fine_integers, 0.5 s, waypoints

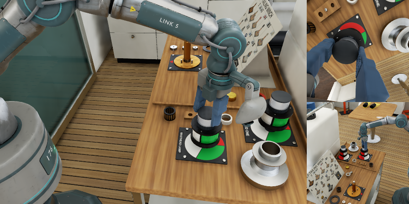R 707 -158 136, 0 0 -100, 40 -91 -1, 55. Camera 473 -624 634, 10 76 -64, 98 -19 -7
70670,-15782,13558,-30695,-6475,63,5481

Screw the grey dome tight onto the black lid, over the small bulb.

70527,-15913,13565,-31049,-5148,45,4412
